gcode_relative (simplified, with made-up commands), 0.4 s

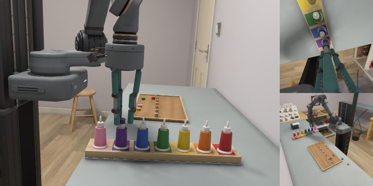R 354 -246 110, 0 -1 -100, 50 -87 1, 30. Base. Camera 431 -924 335, -5 97 -22, 100 6 5

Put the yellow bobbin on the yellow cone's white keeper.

G91 G1 X0.9 Y22.8 Z28.3 A0.0 B0.0 C-1.0 S29.6
